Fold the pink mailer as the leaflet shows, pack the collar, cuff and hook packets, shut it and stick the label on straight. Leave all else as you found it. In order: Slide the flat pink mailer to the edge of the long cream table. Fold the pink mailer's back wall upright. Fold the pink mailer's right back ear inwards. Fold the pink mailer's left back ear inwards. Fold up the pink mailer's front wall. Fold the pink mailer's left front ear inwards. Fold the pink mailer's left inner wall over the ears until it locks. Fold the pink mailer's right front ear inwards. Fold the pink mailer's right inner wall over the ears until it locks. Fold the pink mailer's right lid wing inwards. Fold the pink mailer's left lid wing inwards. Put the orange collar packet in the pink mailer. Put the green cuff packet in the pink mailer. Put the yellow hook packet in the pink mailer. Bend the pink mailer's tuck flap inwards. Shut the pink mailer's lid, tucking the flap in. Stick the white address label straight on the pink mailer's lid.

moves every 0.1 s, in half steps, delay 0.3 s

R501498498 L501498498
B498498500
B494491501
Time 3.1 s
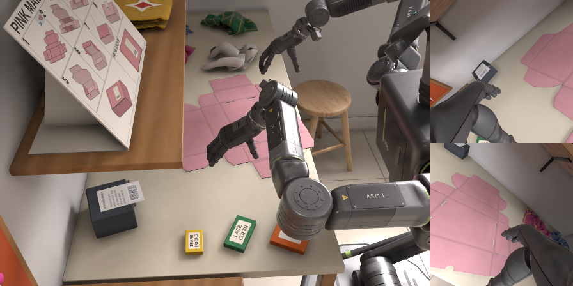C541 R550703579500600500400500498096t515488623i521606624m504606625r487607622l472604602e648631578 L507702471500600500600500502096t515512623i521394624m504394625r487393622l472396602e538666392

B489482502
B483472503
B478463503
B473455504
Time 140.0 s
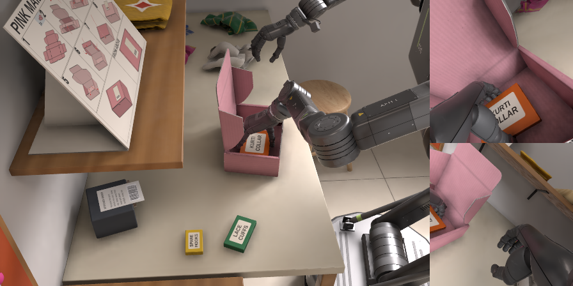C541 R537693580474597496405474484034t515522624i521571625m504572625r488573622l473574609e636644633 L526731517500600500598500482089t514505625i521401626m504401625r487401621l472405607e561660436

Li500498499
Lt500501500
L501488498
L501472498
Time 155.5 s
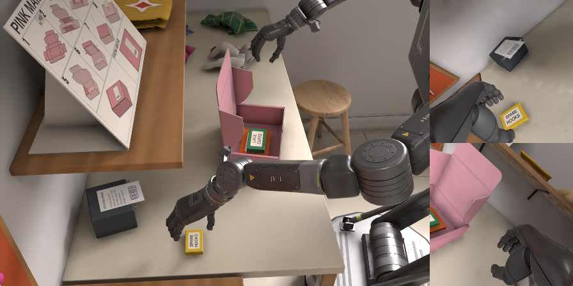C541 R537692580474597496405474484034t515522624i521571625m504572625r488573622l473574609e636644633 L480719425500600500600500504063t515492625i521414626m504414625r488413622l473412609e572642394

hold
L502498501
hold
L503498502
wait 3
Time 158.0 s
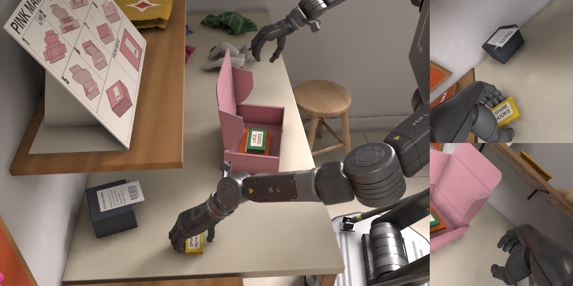C541 R537693580474597496405474484034t515522624i521571625m504572625r488573622l473574609e636644633 L481731425500600500600500505056t515489625i521417626m504419625r488418622l473417609e571649399

Lt500496500i500505500m500505500r500505500l500505500
Lt500496500i500506500m500505500r500505500l500505500
Lt500500499i500506500m500501500r500505500l500505500
Li500506500r500505500l500505500
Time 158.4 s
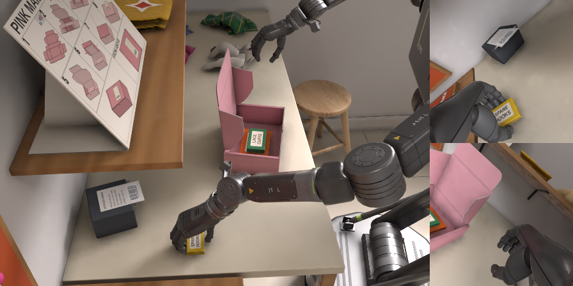C541 R537693580474597496405474484034t515522624i521571625m504572625r488573622l473574609e636644633 L481731425500600500600500505047t515485625i521422626m504424625r488423622l473423609e571649399

Lt500496499i500502499m500501499r500505500
Lt500490499i500502499m500502499r500501500
Lt501484499i500503499m500503500r500501500
L503496499t500485498i500505499m500503500
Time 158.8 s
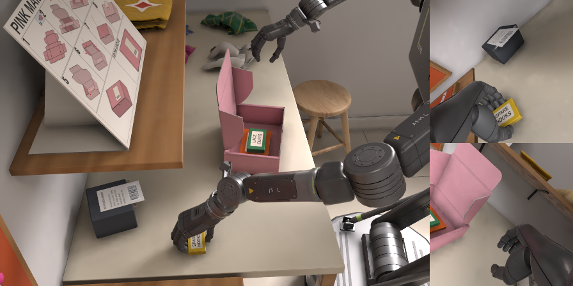C541 R537693580474597496405474484034t515522624i521571625m504572625r488573622l473574609e636644633 L481731425500600500600500505043t515485624i521428626m504427625r488429622l473429609e571649399

L503486499t500487498i500506499r500502499
L501474498i500507499m500504499r500503499
L500454500
L500442500r500502499e503466483
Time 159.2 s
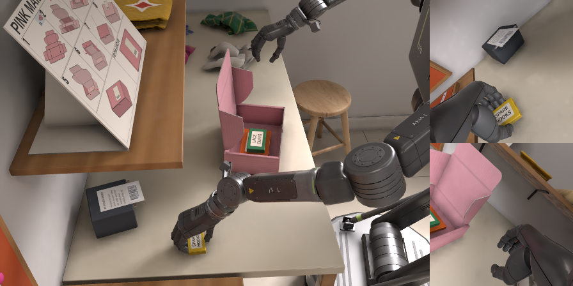C541 R537693580474597496405474484034t515522624i521571625m504572625r488573622l473574609e636644633 L481731425500600500600500505040t516482624i521427625m504427625r487429622l473431609e571649398

L503444499
L503460499
L503480499
hold
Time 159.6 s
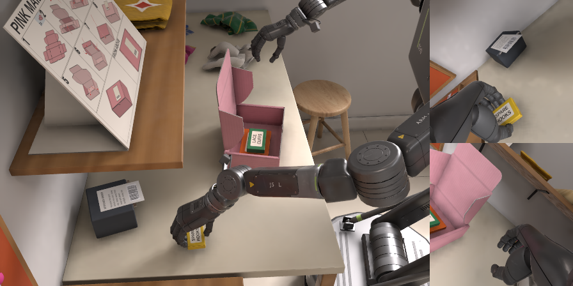C541 R537693580475597496405474484034t515522624i521571625m504572625r488573622l473574609e636644633 L480724425500600500600500505040t516482624i521427626m504428625r487429622l473431609e571645396

Lt499488498r501501500
L502496501
hold
L509488505
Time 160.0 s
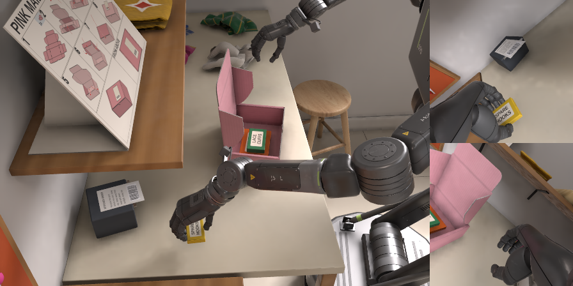C541 R537693580474597496405474484034t515522624i521571625m504572625r488573622l473574609e636644633 L481719425500600500600500505040t516482624i521427626m504428625r487429621l473431609e572642394

L517476515
L534462529500502500500
L552452546
L569454561500504500500
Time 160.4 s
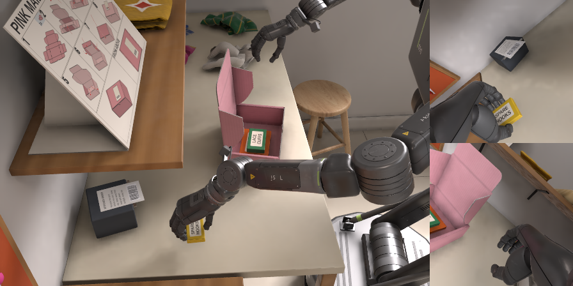C541 R537693580474597496405474484034t515522624i521571625m504572625r488573622l473574609e636644633 L481719425500600500600500505040t515482624i521427626m504428625r488428622l473431609e572642394

L577470570500508500500
L582488573501510498500e509490489
L582498578501512498500e506498494
L582498578500512500500e500500500
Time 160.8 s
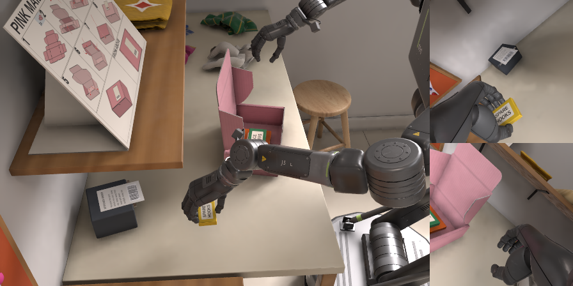C541 R537693580474597496405474484034t515522624i521571625m504572625r488573622l473574609e636644633 L490710434499600500600501503040t515482624i521427626m504428625r488428622l473431609e575638389

L584500579500512500500
L585498577501512498500
L585498577501512498500
L584498579501512498500
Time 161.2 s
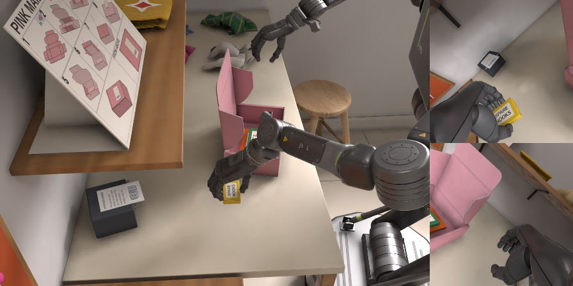C541 R537693580474597496405474484034t515522624i521571625m504572625r488573622l473574609e636644633 L506709449499600500600501496040t515482624i521427626m504428625r488428622l473431609e577637387

L578498580500512500500
L567498583500510500500e467512545
L553498591
L538498601498504499500
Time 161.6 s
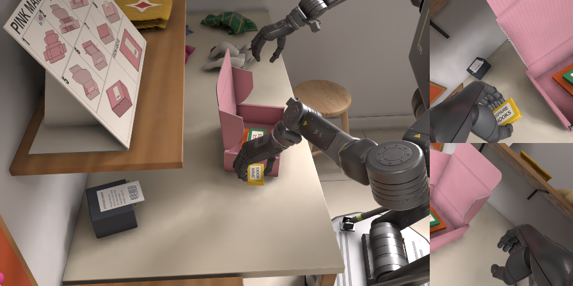C541 R537693580474597496405474484034t515522624i521571625m504572625r488573622l473574609e636644633 L523709465500600500599500488040t515482624i521427626m504428625r488428622l473431609e575640390

L527500608
L515498609e453516600
L507498606e459512601
L490500601t499489498m500505498r500502499e469510597
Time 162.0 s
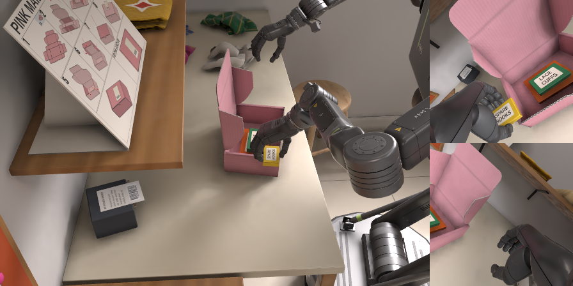C541 R537692580474597496405474484034t515522624i521571625m504572625r488573622l473574609e636644633 L534709483500600500599500483040t515482624i521427626m504428625r488428622l473431609e567643401

L467502592e476508593
L452510574502500501500e485508577
L454526554
L470544531
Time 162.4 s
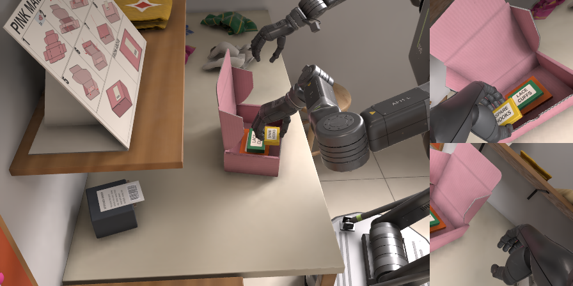C541 R537693580475597496405474484034t515522624i521571625m504572625r488573622l473574609e636644633 L535709505500600499598500482040t515483624i521427626m504428625r488428622l473431609e559647422

L486556513
L497552501t500488498i500505499r500501500
L502536497
L502516497
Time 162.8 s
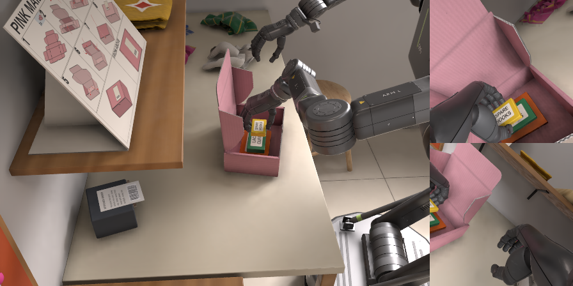C541 R537693580475597496405474484034t515522624i521571625m504572625r488573622l473574609e636644633 L526714517500600499598500482040t515483624i521428625m504428625r488429621l473431609e557650435

L502506497
hold
hold
hold
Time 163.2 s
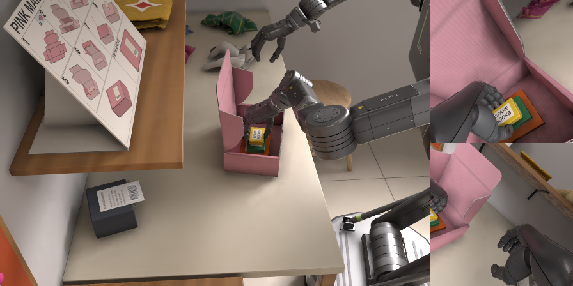C541 R537693580474597496405474484034t515522624i521571625m504572625r488573622l473574609e636644633 L526722518500600500598500482040t515483624i521428625m504428625r488428621l473431609e559654436

hold
hold
L500496496
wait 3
Lt500494500i500503500m500502500r500501500
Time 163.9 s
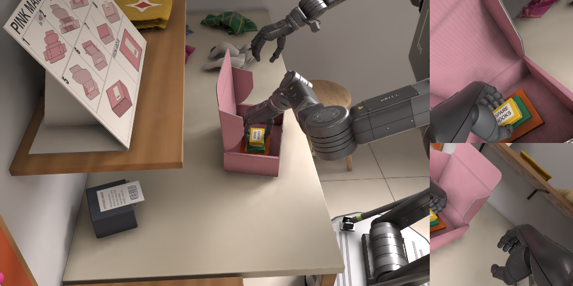C541 R537693580474597496405474484034t515522624i521571625m504572625r488573622l473574609e636644633 L526723517500600500598500482040t515483624i521428625m504428625r488428621l473431609e559655436

Lt499500500i500501500m500501500r500501500
Lt500501500i500499500m500499500r500499500l500499500
Lt500501500i500498500m500498500r500498500l500498500
Lt500501500i500497500m500497500r500497500l500497500
Lt500502500i500497500m500497500r500496500l500496500
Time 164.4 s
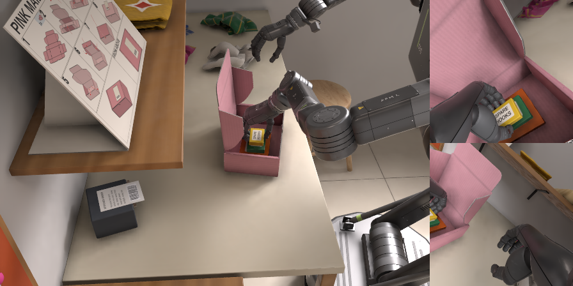C541 R537693580474597496405474484034t515522624i521571625m504572625r488573622l473574609e636644633 L526722517500600500598500482042t515485624i521427626m504428625r488428621l473431609e559654436

Lt500507500i500491500m500491500r500490500l500488500
Lt500504500l500487500
hold
Ll500495500
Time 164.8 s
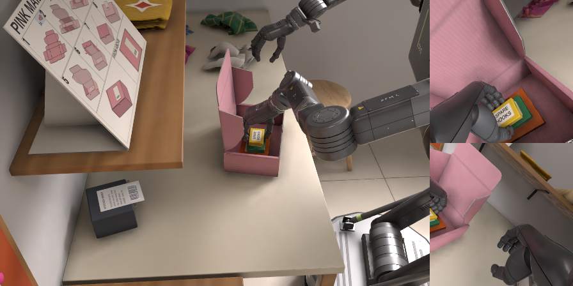C541 R537693580474597496405474484034t515522624i521571625m504572625r488573622l473574609e636644633 L526722517500600500598500482047t515486624i521424626m504424625r488424622l473427609e559654436

L501490498
L501472498e494480499
L506452494e492470490
L515436486e492464482
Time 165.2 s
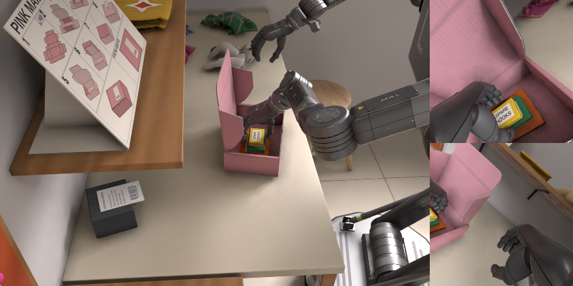C541 R537693580474597496405474484034t515522624i521571625m504572625r488573622l473574609e636644633 L526722517500600500598500482058t515490624i521417626m504417625r488417621l473414609e559654436

L533440468e496470463
L556458444e504480445
L562480422t500505500i500495500m500494500r500494500l500498500e514492425
L548490410t500511500i500489500m500489500r500488500l500493498e522492415
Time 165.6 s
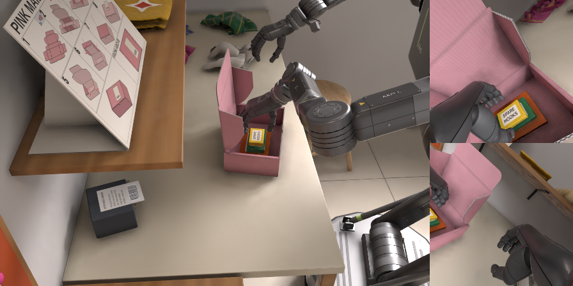C541 R537693580474597496405474484034t515522624i521571625m504572625r488573622l473574609e636644633 L528713516500600500598500482058t515490624i521417626m504417625r488417621l473414609e557650434

L525496399e529488403
L502498393r500494500l499493498e537482397
L489498387e547480396
L484498389l500498499e554480400
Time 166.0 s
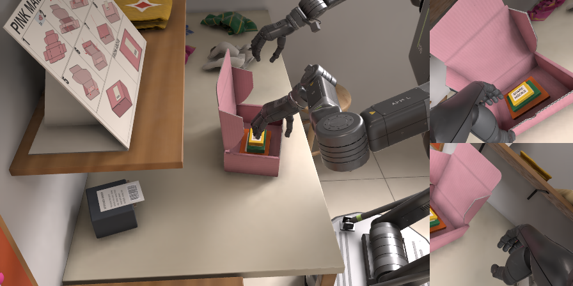C541 R537693580474597496405474484034t515522624i521571625m504572625r488573622l473574609e636644633 L538709500499600500598501482072t515497625i521409626m504410625r488408622l473409609e560647420

L481500401504502498500t500506500i500494500m500494500r500495500l500495498e556478408
L479500421512506495500t500510499i500489499m500488500r500489500l500493497e556478419
R499488495500502500500 L476496449520512493500t500510498i500490498r500492500
R493474484499506502500 L472496472526516492500m500493500r500493500l499493496
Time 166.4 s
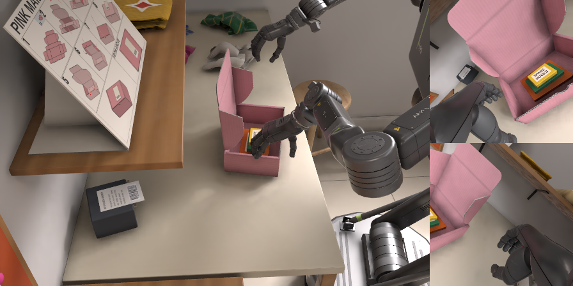C541 R537693580474597496405474484034t515522624i521571625m504572625r488573622l473574609e636644633 L535709479500600500598500482080t515501624i521406626m504406625r488405622l473406607e569643399

R485452470500512504500t500502500r500497500l500498500 L470498487531518490500
R477430456500518507500t501508499i500497500m500499500 L469498494532518489500i500499500
R471412446500522507500t500502500i500499500m500500501 L469498494534518490500
R469408442500524507500t500507499i500497500m500498500 L470498496534518490500l500501501
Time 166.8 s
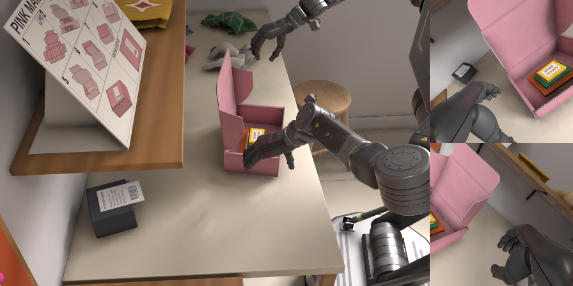C541 R536690578474596496405473486034t515522624i521571625m504572625r488573622l473574609e635644633 L531709470505599514596499473096t515511623i521395624m504394625r488394622l472398603e579639386

R470414445500524507500t499497500i500499500 L470498496533518491500
R471422446500520507500e413494459 L470498496530516492500l501500500
R473432447500518507500e417488456 L471498497528514491500l500499500e501528505
R467440441501516505500 L473498498531516490500e505554507
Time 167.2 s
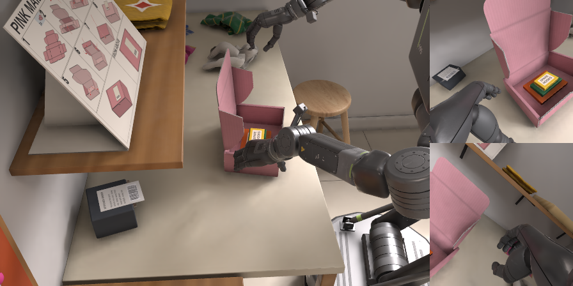C541 R530673568469595500405469501027t515528624i521569625m504571625r488570622l473572609e623647628 L525709470516592535592499461096t515512623i521394624m504394625r488393622l472396602e582638383

R461448431501514505500 L473500498534520490500
R456460425500510504500 L471498497535520492500
R452472419500508504500 L470498499535520492500
R450486415 L469498501534518490500
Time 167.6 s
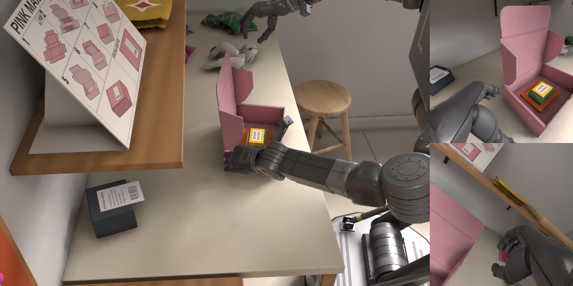C541 R523660557465594505407465512030t514524624i521569625m504570625r488570622l473572609e605645619 L519708470526582550587502451096t515512623i521394624m504394625r488393622l472396602e582642384

R447498411e434492415 L471502506533518491500
R446502410e439490414 L473512519527514493500e469558572
R448502414e448490414 L476526537519510495500e470560582
R458502429 L479544560511506497500e472554592
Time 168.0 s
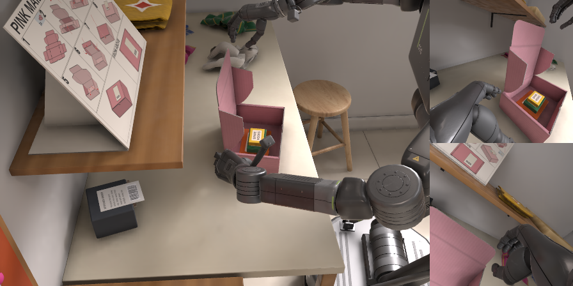C541 R513656541464593507409463517030t514524624i521569625m504570625r488570622l473572609e589644604 L513708470539567564581509441096t515512622i521394624m504394625r488393622l472395602e580655391

R472500453 L483556573e471542594
R489498480 L494558573500500500500
L508552562
L515538541
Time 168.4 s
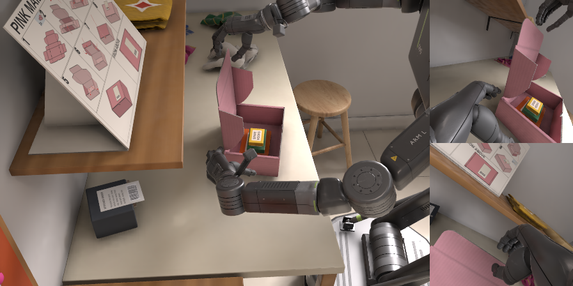C541 R503657524464593507409463516030t514524624i521569625m504570625r488570622l473572609e578643587 L508714478546557569577514437096t515512622i521394624m504394625r488393622l472395602e574666406

R504498500500500500500 L520524525
R503498499 L516510512
L513502505
hold
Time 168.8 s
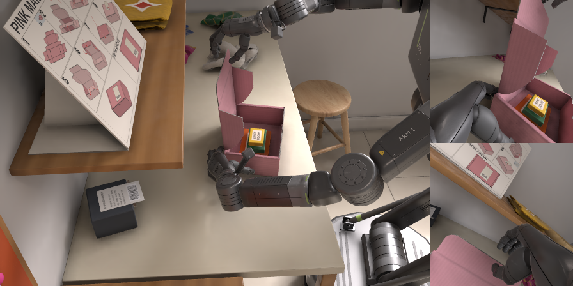C541 R502656523463593507409463517030t514524624i521569625m504570625r488570622l473572609e577642584 L509724489546557569577514437096t515512622i521394624m504394625r488393622l472395602e572672418

hold
hold
hold
hold
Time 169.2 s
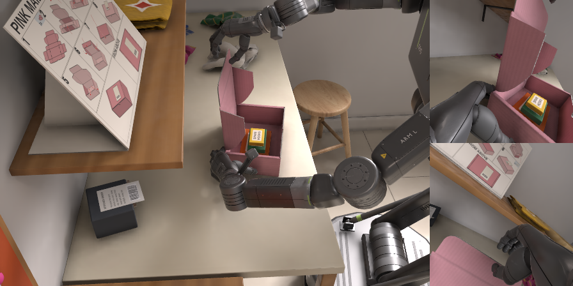C541 R502657523464593507409463517030t514524624i521569625m504570625r488570622l473572609e577642584 L511725490545557569577514438096t515512622i521394624m504394625r488393622l472395602e573674417

R504496505 L504496505
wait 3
Li499501500
hold
hold
Li500499500
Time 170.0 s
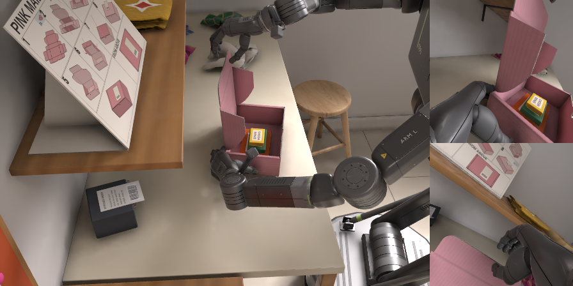C541 R502656523464593507409463516030t514524624i521569625m504570625r488570622l473572609e577642584 L511725491545557569577514438096t515512622i521394624m504394625r488393622l472395602e574674417

L502498501i501499500
hold
hold
hold
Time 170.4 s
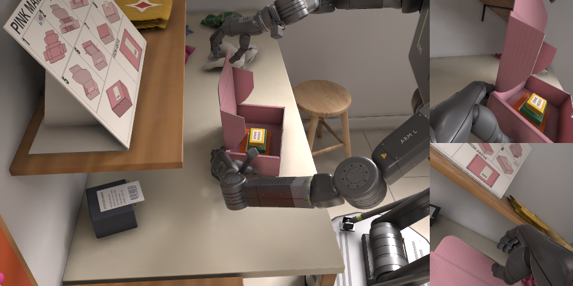C541 R502656523464593507409463517030t514524624i521569625m504570625r488570622l473572609e577642584 L511725491545557569577514438096t515512622i520394624m504394625r488393622l472395602e574674417

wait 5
Li500501500
hold
hold
Li500499500
hold
hold
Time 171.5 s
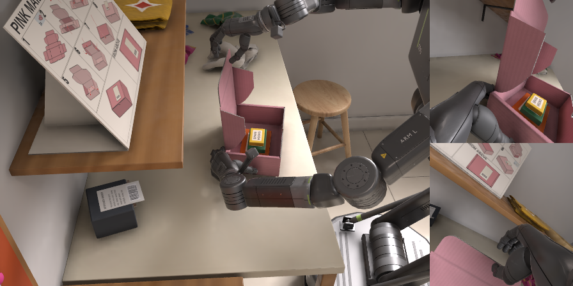C541 R502656523464593507409463517030t514524624i521569625m504570625r488570622l473572609e577642584 L511725491545557569577514438096t515512622i521395624m504394625r488393622l472395602e573674417

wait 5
R504508493
R503522483
R502536476500498500500
R502540473
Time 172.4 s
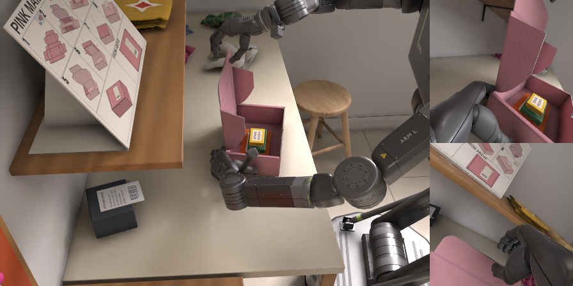C541 R502656523464593507409463517030t514524624i521569625m504570625r488570622l473572609e577642584 L511725491545557569577514438096t515512622i521394624m504394625r488393622l472395602e573674417

R503528483
hold
hold
Rt501502500i500498500m500498500r500497500l499497500
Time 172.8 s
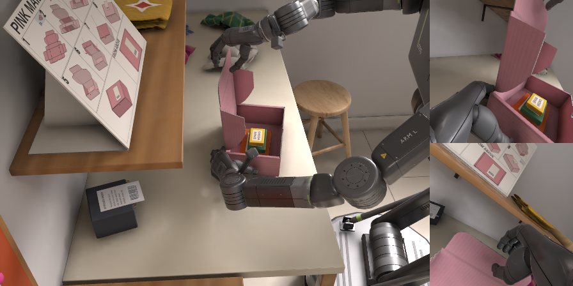C541 R502663519464593506408463516030t514524624i521569625m504570625r488570622l473572609e577646581 L511725491545557569577514438096t515512622i521394624m504394625r488393622l472395602e573674417

R503498502t501504500i500496500m500496500r500495500l499495500
Ri500496500m500496500r500495500l500495500
Rt500503500i500496500m500496500r500495500l500495500
Rt500503500i500496500m500496500r500495500l500495500
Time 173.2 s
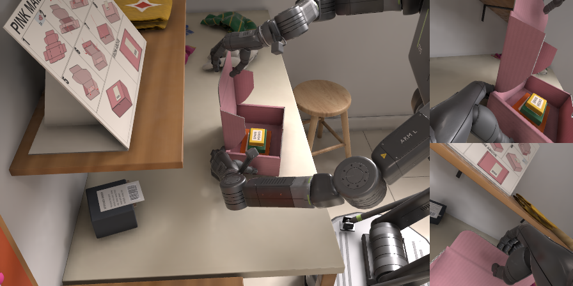C541 R502664518464593506408463516028t515525624i521568625m504569625r488568622l472571609e577647581 L511725491545557569577514438096t515512622i521394624m504394625r488393622l472395602e573674417

Ri500496500m500496500r500495500l500495500
Rt500503500i500495500m500495500r500495500l500495500
Rt500503500i500495500m500495500r500495500l500495500
Rt500503500i500495500m500495500r500495500l500495500
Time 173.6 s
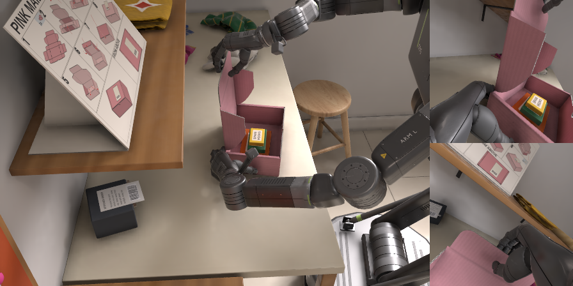C541 R502664518464593506408463516019t515529624i521563625m504563625r488562622l472564609e577647581 L511725491545557569577514438096t515512622i521394624m504394625r488393622l472395602e573674417

Rt500503500i500495500m500495500r500495500l500495500
Rt500504500i500495500m500495500r500495500l500495500
Ri500495500m500495500r500496500l500495500 Li500501500
Rt500499500i500496500m500495500l501500500
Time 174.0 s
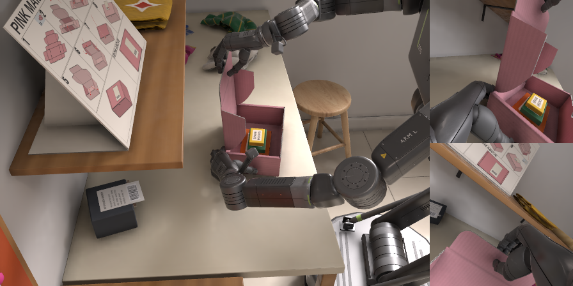C541 R502664518464593506408463516010t515532624i521557625m504558625r488556622l472558609e577647581 L511725491545557569577514438096t515512622i521394624m504394625r488393622l472395602e573674417

R502498501t500508497i500496498m500499499r500497500l501499500
Rt501518494i499492496m500498498l501498499 Li500499500
Rt502525490i499490494m501497497r501496498l500498499
Rr501494497
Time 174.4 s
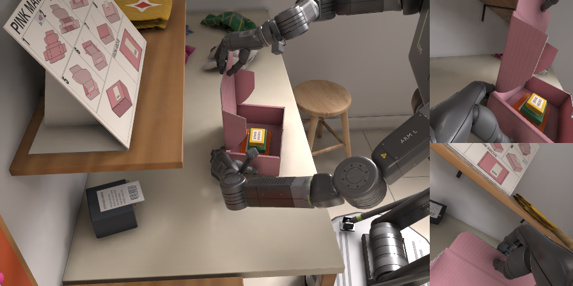C541 R502664518464593506408463516004t515533624i521552626m504552625r487552622l472556609e577647581 L511725491545557569577514438096t515512622i521395624m504394625r488393622l472395602e573674417

Ri500489495m500496498
R503496502499500502500
hold
Rl501498500
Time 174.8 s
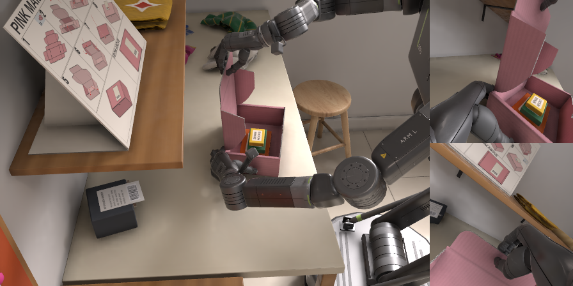C541 R502664518464593506408463515000t515537623i520550624m505551624r487551622l472556609e577647581 L511725491545557569577514438096t515512622i521394624m504394625r488393622l472395602e573674417

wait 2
R504498500501500503500
R510498499502500508500
R524502498504502521500 Li500501500
R537506496504502533500
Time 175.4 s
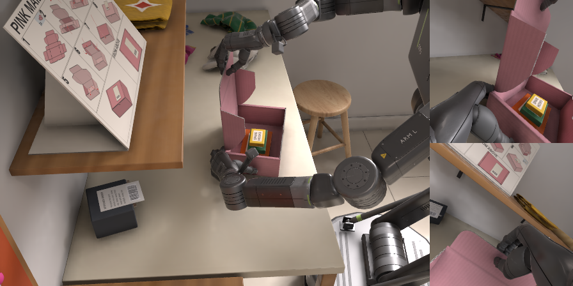C541 R502664518463593506408463515000t516537623i522550624m504551624r487551622l473555609e577647581 L511725491545557569577514438096t515512622i521394624m504394625r488393622l472395602e573674417

R544510496505500540500 Li500501500
R544514496505500542500e516530516 Li500499500
R544518496506502541500
R541522496506502541500t502521492m501496498l501497499
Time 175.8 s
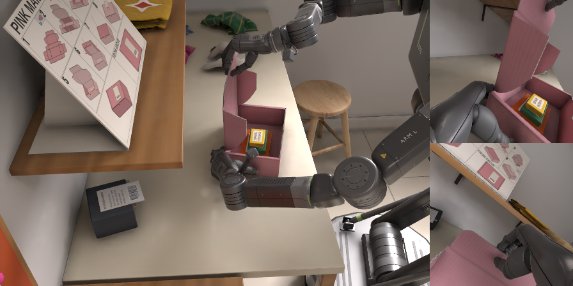C541 R506664517449586509415449514000t516537623i522550624m504551624r487551622l473556610e578649583 L511725491545557569577514438096t515512622i521395624m504394625r488393622l472395602e573674417

R541530496506502541500
R540540498506502541500
R536550498506502541500e516540493
R529554498506500541500t502519492i497487494r501493497
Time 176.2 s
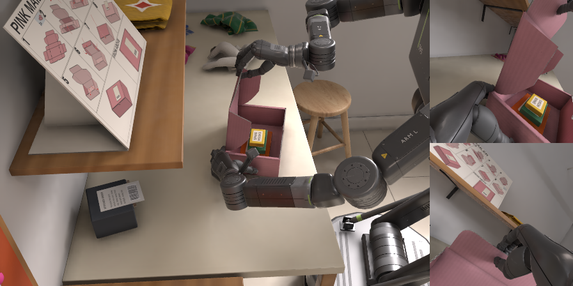C541 R514665515427567512434426511000t516537623i522551624m504551624r487551622l473557610e581655585 L511725491545557569577514438096t515512622i521394624m504394625r488393622l472395602e573674417

R520558502506500541500 Li500501500
R510558503507502539500
R499556506507502539500t502518493m500494498l499500500 Li500501500
R492552507506500538500
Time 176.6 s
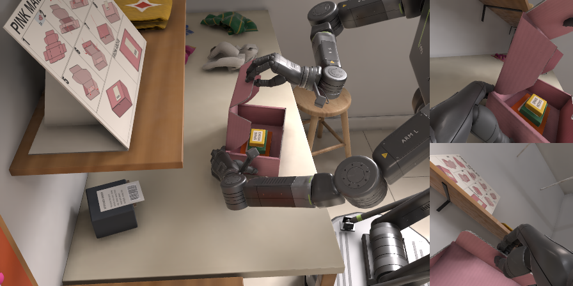C541 R520671514411543514457410507000t516539623i521552625m504552624r487551622l474554609e584662584 L511725491545557569577514438096t515512622i521394624m504394625r488393622l472395602e573674418

R489544507504500533500 Li500499500
R490534506503500523500t502521491i501489495e515534479
R494524506502500513500
hold
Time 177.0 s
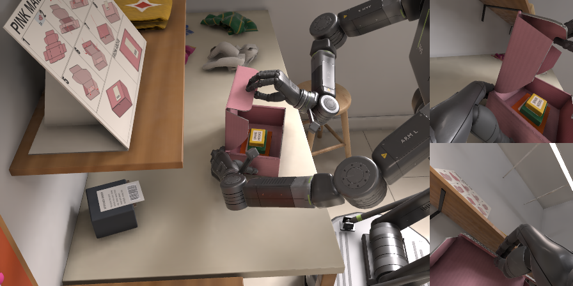C541 R520680514403517516483401502000t515537624i519550624m504551624r487550622l473553609e587670580 L511725490545557569577514438096t515512622i521395624m504394625r488393622l472395602e573674418

Li500501501
hold
hold
Li500501500
